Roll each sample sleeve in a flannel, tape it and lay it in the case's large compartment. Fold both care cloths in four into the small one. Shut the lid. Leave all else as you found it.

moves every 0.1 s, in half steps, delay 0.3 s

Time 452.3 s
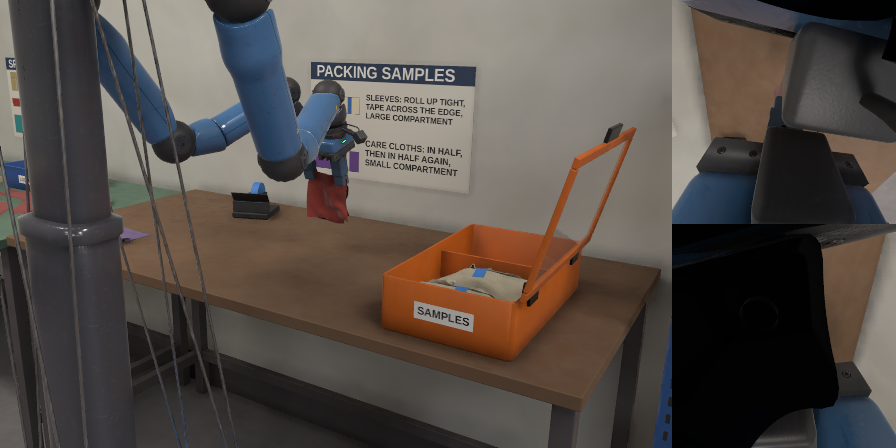C515 R509589673516596524553471580004e477558586 L490588688528595517448530420003e412557630

R533476520 L531476520
R512492507502500496500 L510492507
R500500500502500498500 L500498500502500498500
R496498498
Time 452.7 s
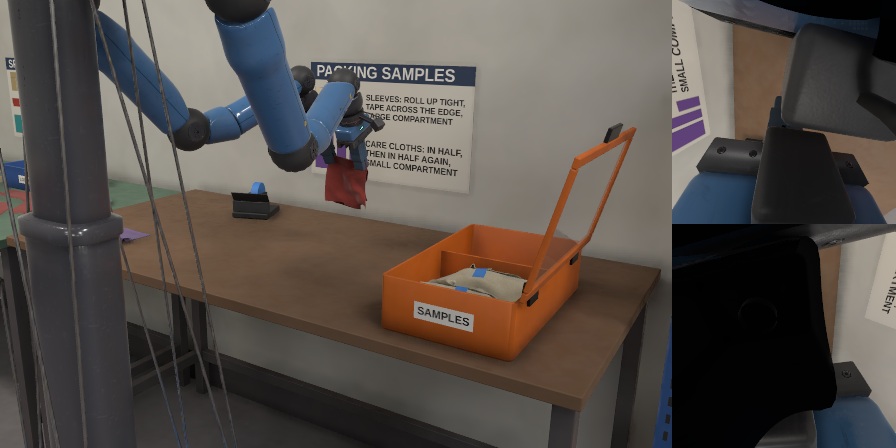C515 R521581681522592533552461576004e482554591 L501579695534591526450541423003e420551634

hold
L498500500
hold
hold
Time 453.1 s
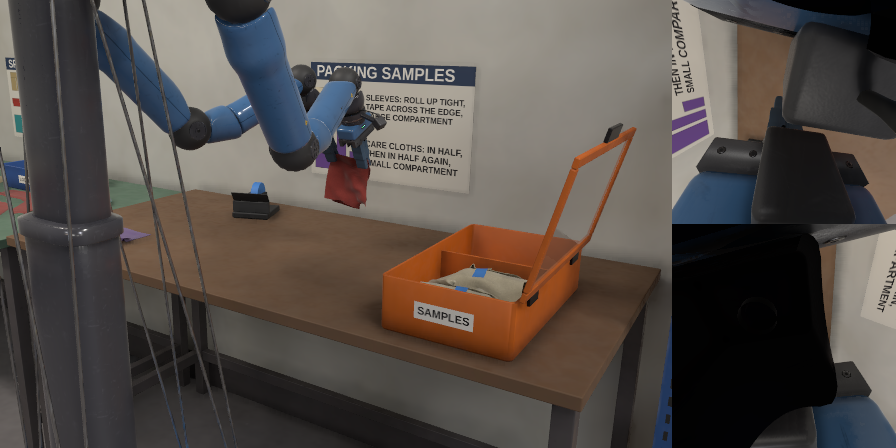C515 R521580681522591534551460576004e482554591 L502579695534590527450542424003e420550634

R502502500 L500502502
hold
L498498500
hold
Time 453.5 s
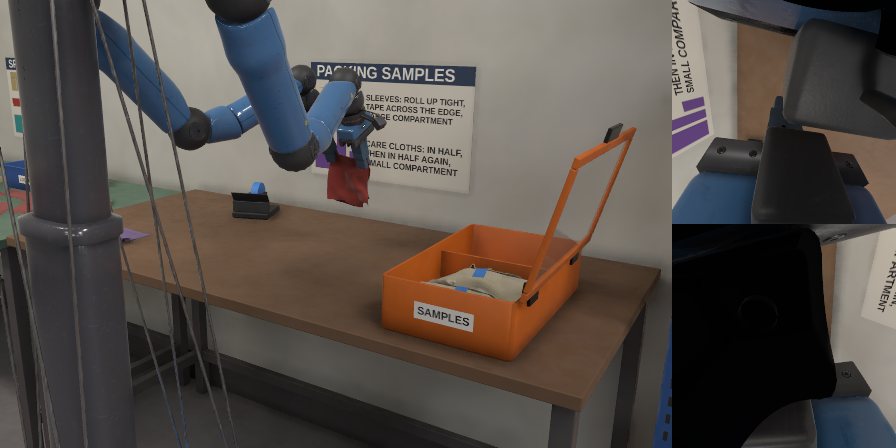C515 R522581681522592534551460576004e482554591 L502579695534590527450542424003e420550634

hold
hold
B500497500
B500492500
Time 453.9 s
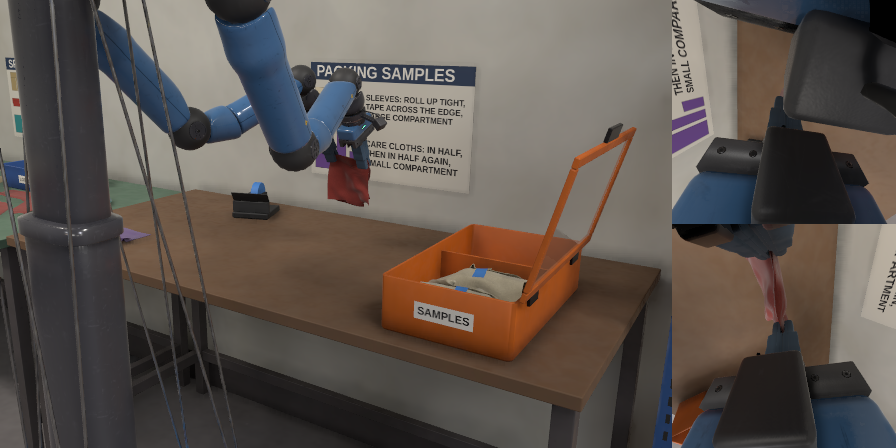C515 R522581681522592534551460576004e482554591 L502579695534590527450542424003e420550634

B500485500
B500477500
B500469500
R506500494 B500463500
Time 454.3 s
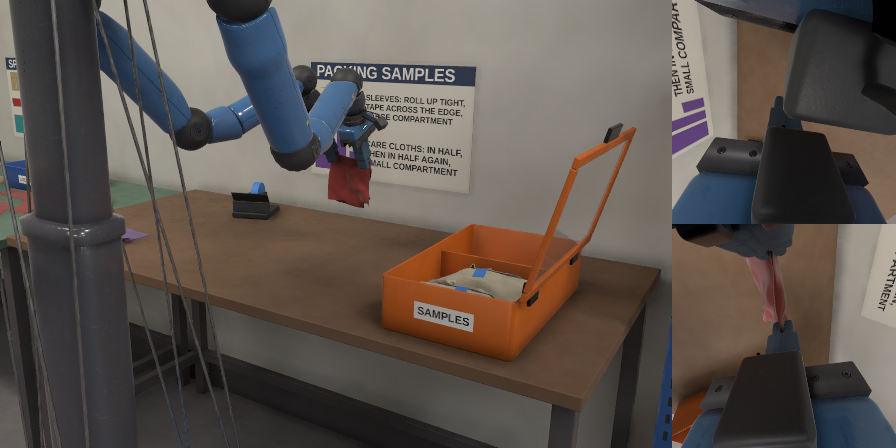C515 R523581680523592533551460576004e483554590 L503579695535590527451542424003e421550634

B500458500
B499453500
B499448500
B500444500
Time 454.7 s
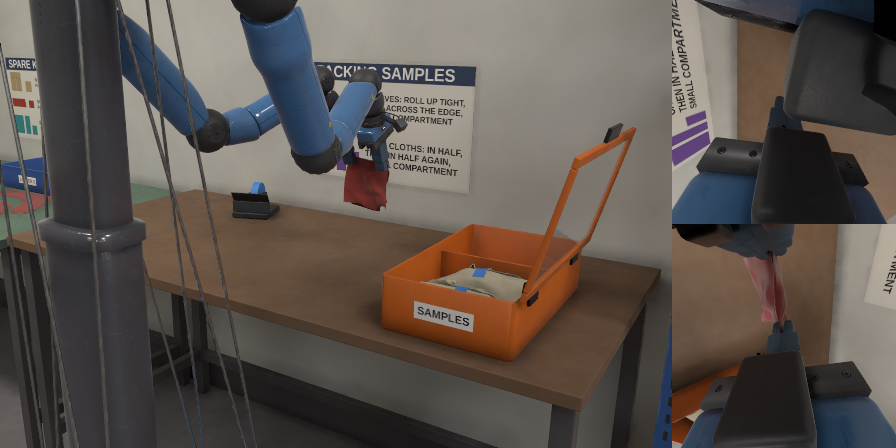C515 R535581672522592533551460576004e494554583 L515579686534590527450542424003e432550627

B500442500
B500441500
B499440500
B499439500
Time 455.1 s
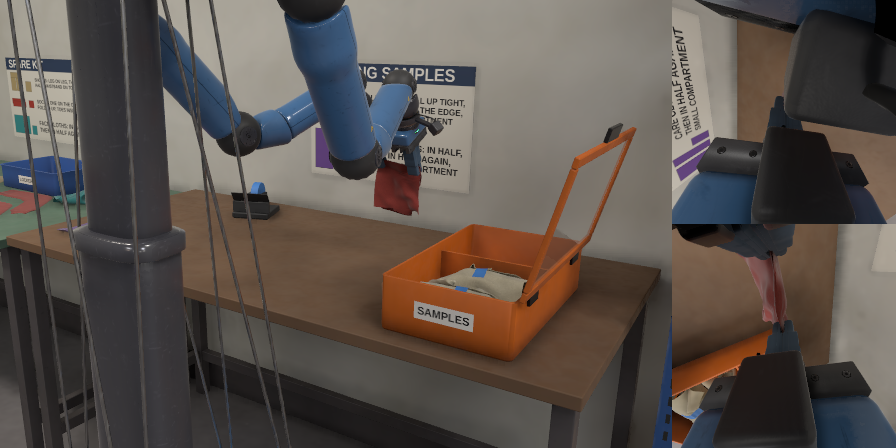C515 R555581659522592533551460576004e513554570 L535579673534590527450542424003e451550614

B500440500
B500443500
B500446500
B499450500
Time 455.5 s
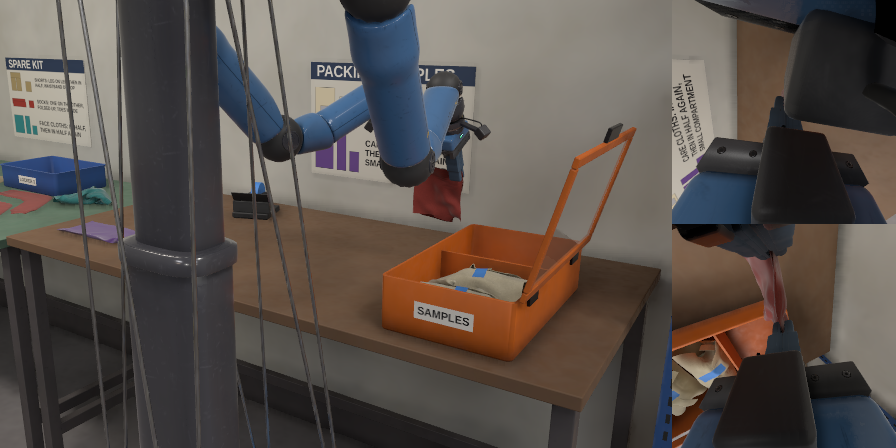C515 R578581643522592534551460576004e535554555 L558579658534590527450542424003e474550599

B500454500
B500460500
B500466500
B499472500
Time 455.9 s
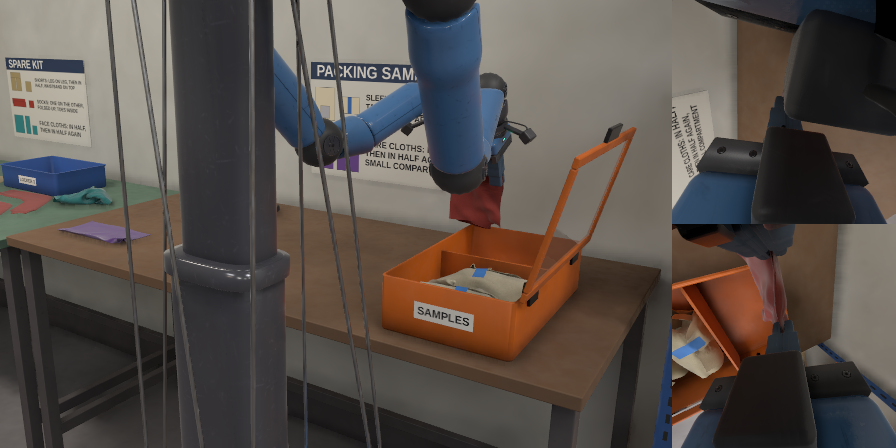C515 R598581630522592534551460576004e556554542 L578579644534590527450542424003e494550585

B500479500
B500487500
B500494500
hold
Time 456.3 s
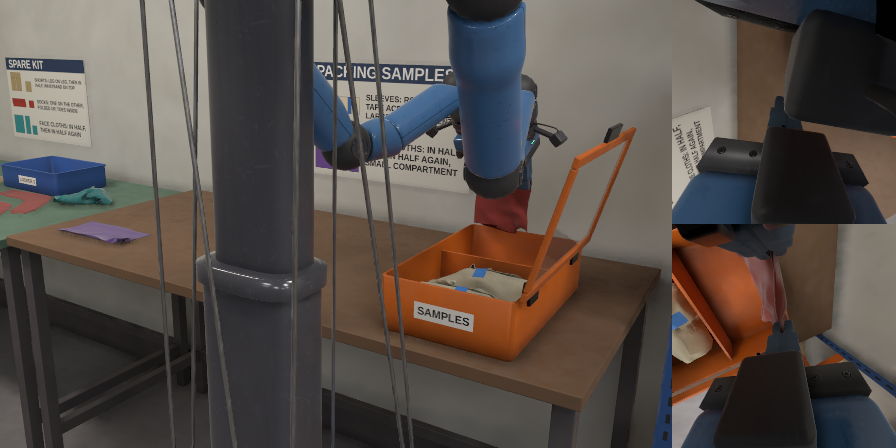C515 R610581622522592534551460576004e569554533 L590579636534590527450542424003e507550576

hold
hold
hold
hold
